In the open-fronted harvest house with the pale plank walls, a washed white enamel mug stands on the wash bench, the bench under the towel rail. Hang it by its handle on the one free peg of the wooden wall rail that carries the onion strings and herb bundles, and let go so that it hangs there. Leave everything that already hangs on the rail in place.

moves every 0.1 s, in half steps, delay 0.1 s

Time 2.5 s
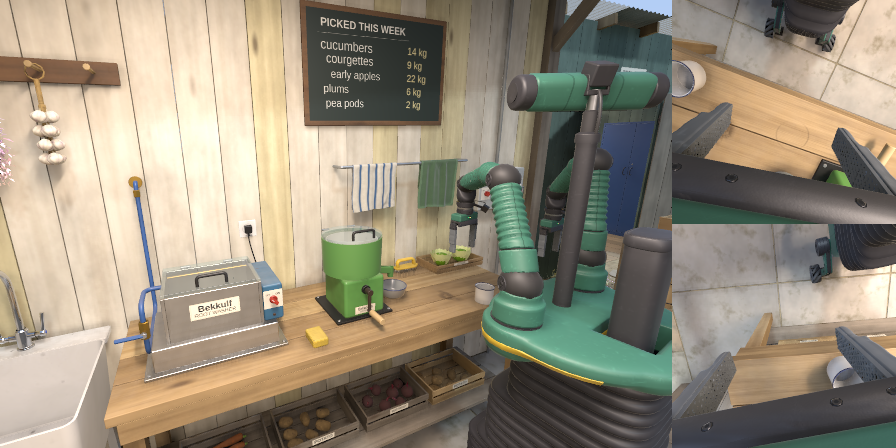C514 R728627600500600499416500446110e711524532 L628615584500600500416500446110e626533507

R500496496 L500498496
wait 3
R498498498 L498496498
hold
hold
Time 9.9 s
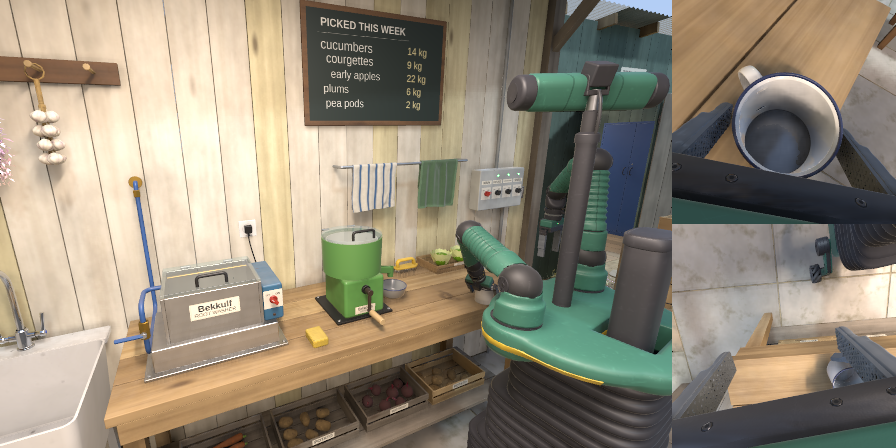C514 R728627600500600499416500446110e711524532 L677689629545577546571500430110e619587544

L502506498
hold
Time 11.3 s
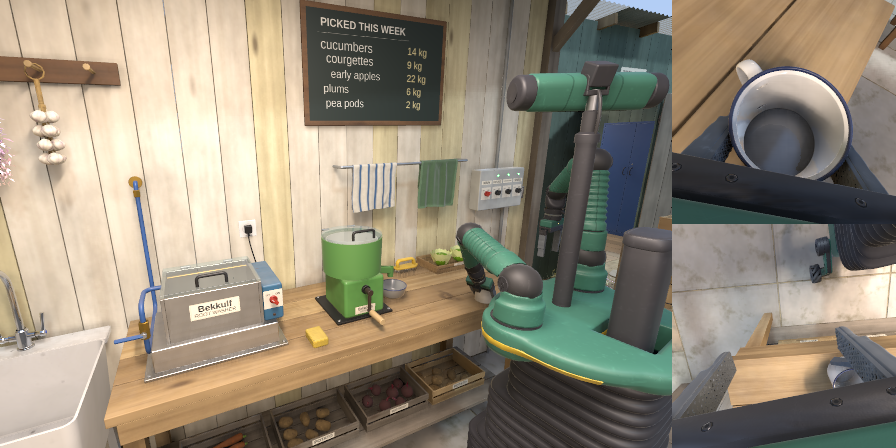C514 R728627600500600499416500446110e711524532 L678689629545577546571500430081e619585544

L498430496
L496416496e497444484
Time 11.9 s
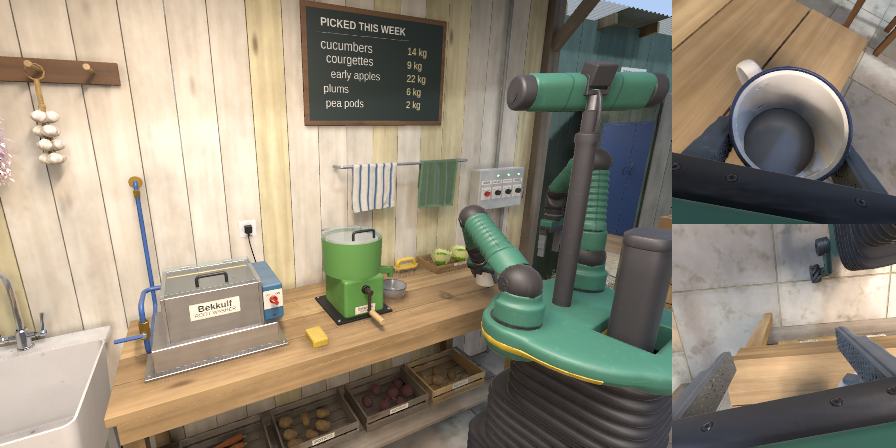C514 R728627600500600499416500446110e711524532 L677666629545577546571500430081e619569538

L479394483
L473400479
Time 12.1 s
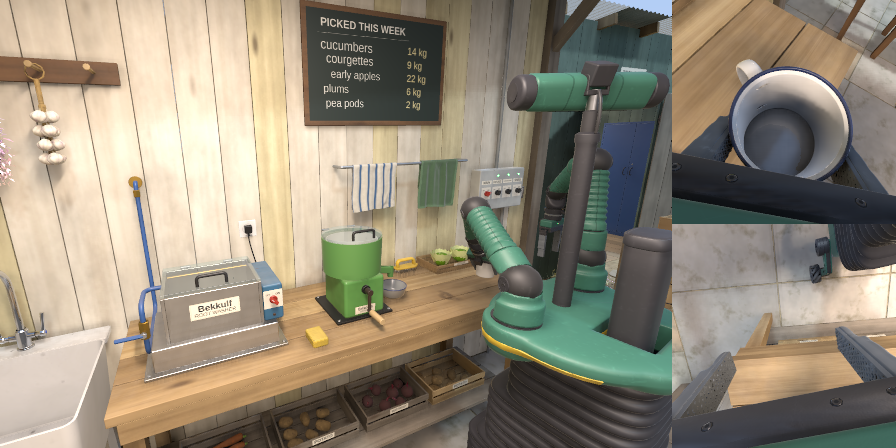C514 R728627600500600499416500446110e711524532 L675652627545576546571501430081e618557532

L469420477
L471444479
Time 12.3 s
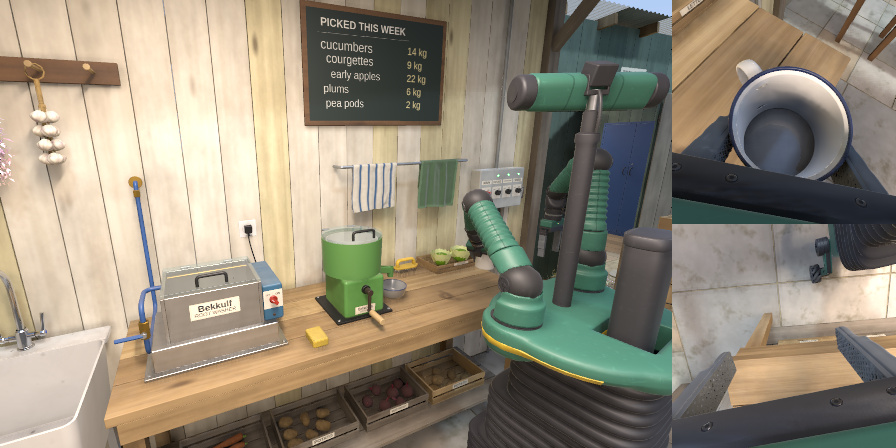C514 R728627600500600499416500446110e711524532 L672644626545577546571501430081e617554529

L481470485
L492488494
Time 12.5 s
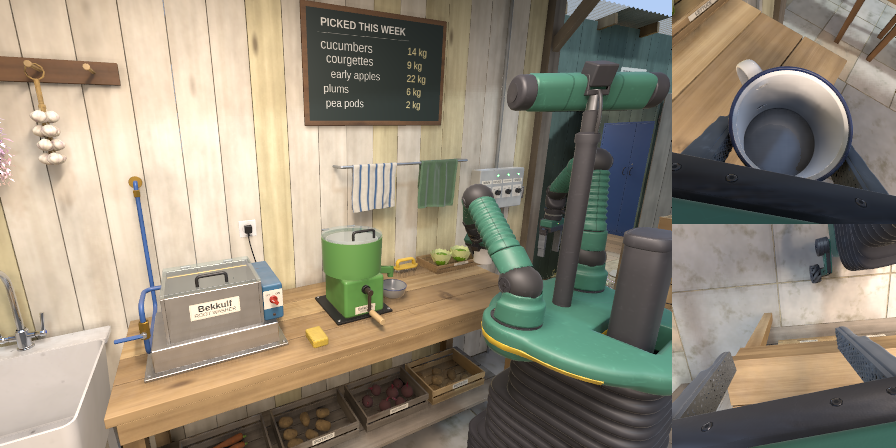C514 R728627600500600499416500446110e711524532 L669637623545576546571501430081e615549525

hold
L500496498
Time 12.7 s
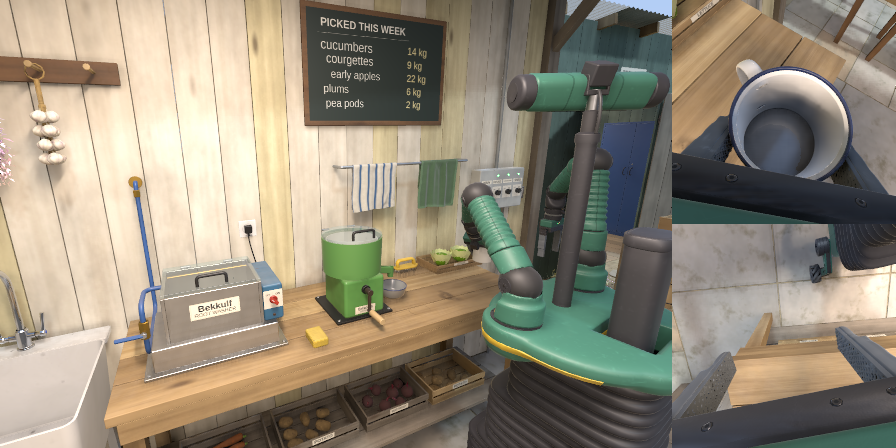C514 R728627600500600499416500446110e711524532 L668637623545577546571500430081e615549525

E501499
E512494
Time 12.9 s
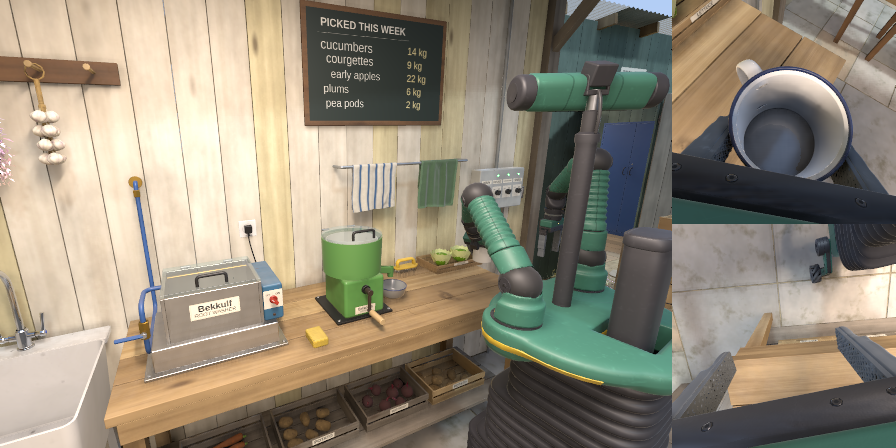C514 R728627600500600499416500446110e711524532 L668637623545577546571500430081e615549525

E532484
E559471
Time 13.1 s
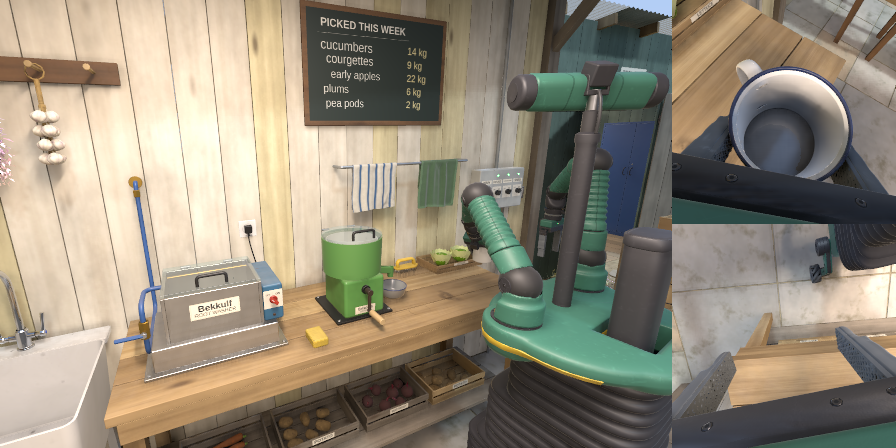C514 R728627600500600499416500446110e711524532 L668637623545577546571500430081e615549525

E587458
E613445
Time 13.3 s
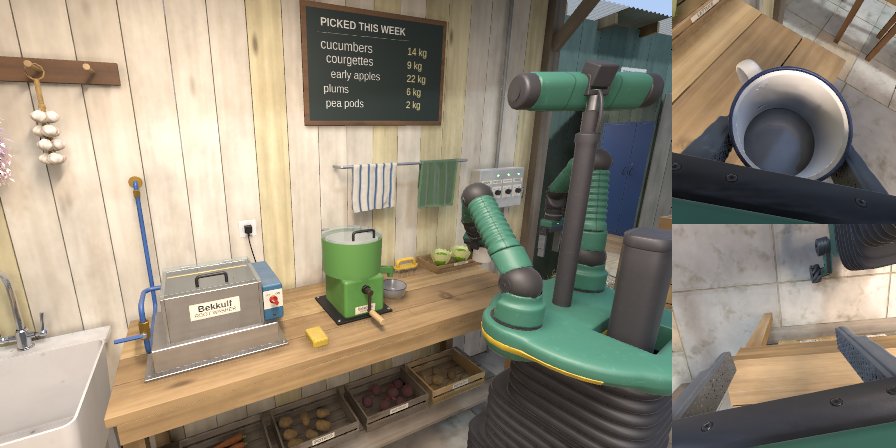C514 R728627600500600499416500446110e711524532 L668637623545577546571500430081e615549525

E635434
E652425
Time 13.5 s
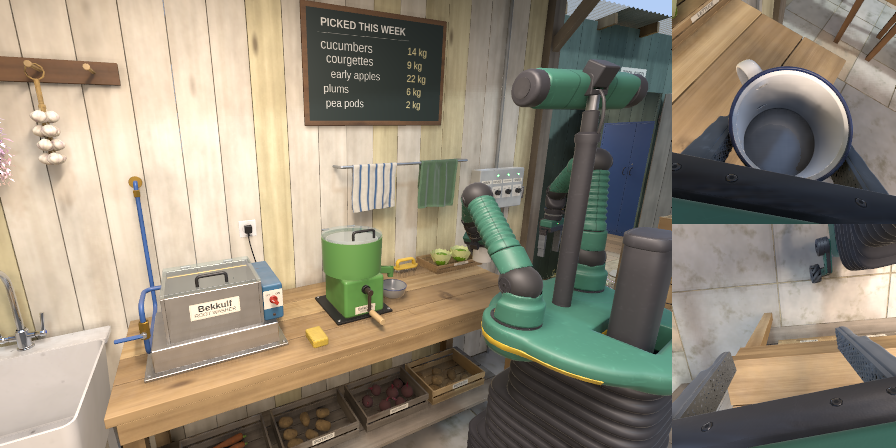C514 R728627600500600499416500446110e711524532 L668637623545577546571500430081e615549525

E663420
E669417
